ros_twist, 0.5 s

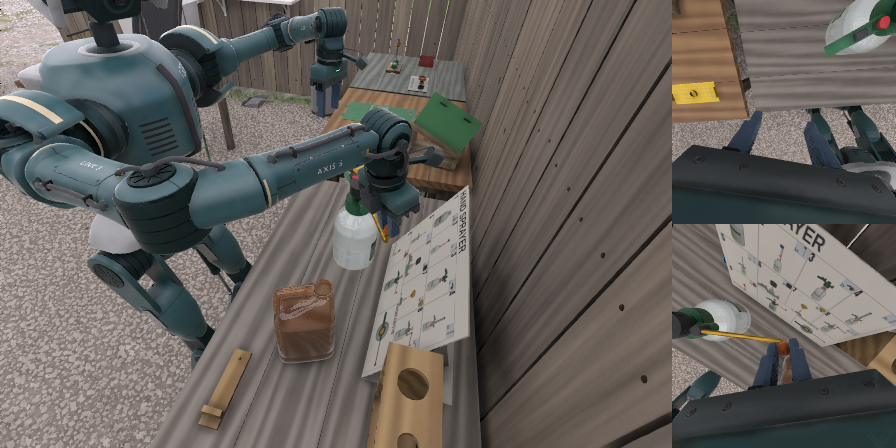R 589 -69 310, 15 16 -98, 72 -70 0, 16. L 359 326 346, -2 1 -100, -30 -96 0, 59. Base. Camera 594 -553 746, -16 72 -68, 97 25 3

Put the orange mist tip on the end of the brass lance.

right_twist: {linear: {x: 0.000, y: 0.000, z: 0.000}, angular: {x: 0.00, y: 0.00, z: -0.75}}
right_gripper: {position: 0.000}
left_twist: {linear: {x: 0.000, y: 0.000, z: 0.000}, angular: {x: 0.00, y: 0.00, z: 0.00}}
left_gripper: {position: 0.059}
cmd_vel: {linear: {x: 0.000, y: 0.000}, angular: {z: 0.000}}
